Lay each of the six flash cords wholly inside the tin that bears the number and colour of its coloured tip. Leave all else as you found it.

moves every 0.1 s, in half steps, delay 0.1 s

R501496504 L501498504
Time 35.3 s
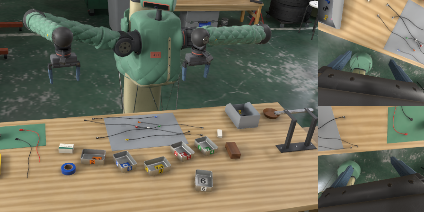C531 R408725670500600500408500462110e349693781 L562727703500600500407500462110e656692786

R501492504 L501492504
R501482504e508480490 L500482502e491492490
R501468504e508464490 L500468502e493476489
R501452504e508450490 L501454504e494462491
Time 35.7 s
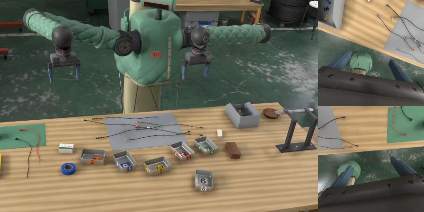C531 R408723670500600500408500462110e349692781 L562725703500600500407500462110e656691786

R501444504e510446489 L501444506e492458492
R501442504e510446489 L503444503e489460490
R501448504e510448489 L502450501e491462490
R500454502e508450490 L500456502e491464490
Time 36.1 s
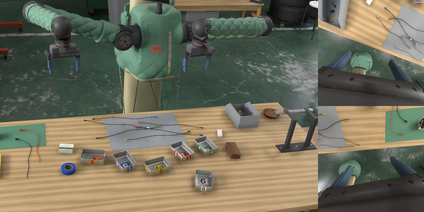C531 R408712670500600500407500462110e349682781 L562714704500600500407500462110e656681786

R500458502e508454490 L501458504e491466490
R501456504e508454490 L501456504e491466490
R501456506e508454490 L501456504e491466490
R501456506e508454490 L501456504e491466490
